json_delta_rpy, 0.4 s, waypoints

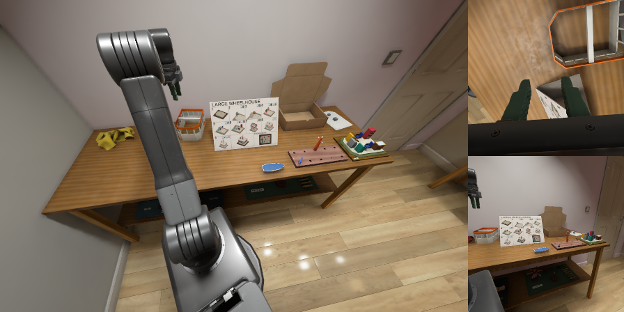R 676 -163 324, 0 0 -100, 80 -60 0, 38. Base. Camera -100 -40 716, 56 -33 -76, -50 -87 0

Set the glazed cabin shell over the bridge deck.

{"arm": {"position": {"x": 68.8, "y": -33.4, "z": -112.1}, "rotation": {"roll": -0.1, "pitch": -0.1, "yaw": 3.5}}}
